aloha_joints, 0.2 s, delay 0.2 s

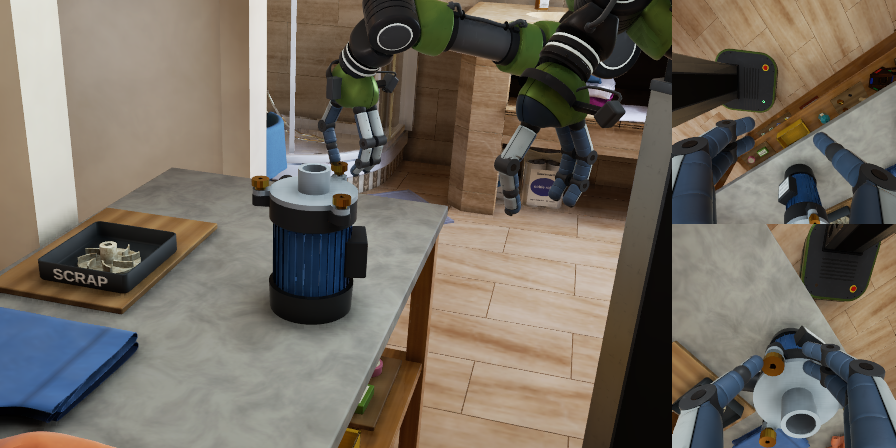R joints 13 -21 124 -36 -85 -116, 331 -345 222, 0 0 -100, -19 98 0, 42, tips 0 -31 146, 12 28 146, -12 28 147. L joints -52 -18 132 -31 -87 -133, 305 26 284, 0 0 -100, 100 2 0, 63, tips 0 41 145, 12 -39 146, -12 -40 146. Torso joints 830. Base. Camera 951 617 588, -49 -78 -38, -86 52 4
[-0.908, -0.315, 2.300, -0.541, -1.523, -2.323, 0.50, 0.000, 0.041, 0.145, 0.012, -0.039, 0.146, -0.012, -0.040, 0.146, 0.228, -0.370, 2.157, -0.630, -1.478, -2.026, 0.33, 0.000, -0.031, 0.146, 0.012, 0.028, 0.146, -0.012, 0.028, 0.147, 0.830, 0.000, 0.000, 0.000]

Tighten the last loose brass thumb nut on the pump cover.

[-0.906, -0.315, 2.300, -0.540, -1.522, -2.324, 0.51, 0.000, 0.041, 0.145, 0.012, -0.040, 0.146, -0.012, -0.040, 0.146, 0.150, -0.413, 2.187, -0.649, -1.514, -1.957, 0.22, 0.000, -0.028, 0.146, 0.012, 0.028, 0.146, -0.012, 0.028, 0.147, 0.830, 0.000, 0.000, 0.000]
